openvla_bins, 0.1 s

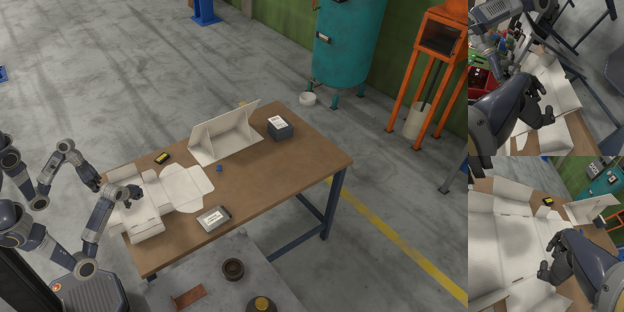R -468 215 1618, 4 72 69, 25 -68 69, 12, tips 18 28 106, 17 66 108, 6 43 75, -10 40 66, -22 39 60. L -674 148 1696, 26 59 76, -55 -56 62, 16, tips 18 -26 110, 17 -70 114, 6 -43 79, -10 -39 68, -21 -39 60. Base. Camera 2186, -4 -72 -69

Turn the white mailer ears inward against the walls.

128 128 128 128 128 128 32 128 128 128 128 128 128 128 128 128 128 128 128 128 128 128 128 128 128 128 128 128 197 128 137 129 130 120 128 128 109 139 127 109 144 126 115 144 128 128 128
